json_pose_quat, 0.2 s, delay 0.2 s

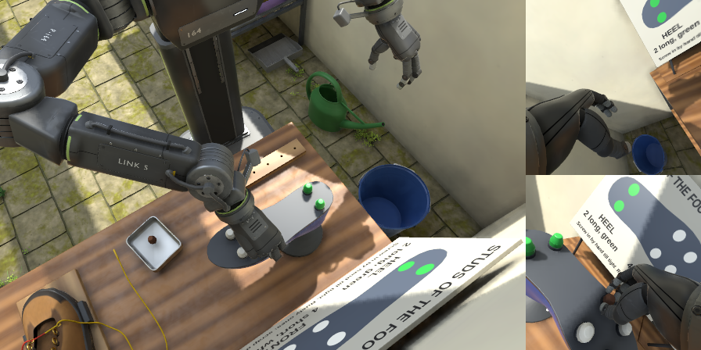R 590 -164 194, -2 0 -100, 97 24 -2, 16, tips 17 26 103, 21 57 106, 4 51 104, -8 35 47, -18 35 43. L 450 206 286, 0 0 -100, -95 -32 0, 53, tips 13 -7 104, 20 -72 106, 5 -72 105, -8 -34 55, -18 -33 50. Base. Camera 762 -246 864, -39 20 -90, 52 86 -4
{"right": {"position": [0.590, -0.164, 0.194], "rotation": [0.008, -0.616, -0.788, 0.008], "gripper": 0.016, "thumb": [0.017, 0.026, 0.103], "index": [0.021, 0.057, 0.106], "middle": [0.004, 0.051, 0.104], "ring": [-0.008, 0.035, 0.047], "little": [-0.018, 0.035, 0.043]}, "left": {"position": [0.450, 0.206, 0.286], "rotation": [0.001, 0.813, -0.582, 0.002], "gripper": 0.053, "thumb": [0.013, -0.007, 0.104], "index": [0.020, -0.072, 0.106], "middle": [0.005, -0.072, 0.105], "ring": [-0.008, -0.034, 0.055], "little": [-0.018, -0.033, 0.050]}, "base": [0.000, 0.000, 0.000]}

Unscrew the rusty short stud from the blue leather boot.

{"right": {"position": [0.591, -0.163, 0.195], "rotation": [0.002, -0.924, -0.382, 0.003], "gripper": 0.017, "thumb": [0.014, 0.023, 0.104], "index": [0.020, 0.054, 0.106], "middle": [0.005, 0.052, 0.105], "ring": [-0.008, 0.035, 0.052], "little": [-0.018, 0.033, 0.047]}, "left": {"ring": [-0.008, -0.035, 0.055], "little": [-0.018, -0.032, 0.049]}}
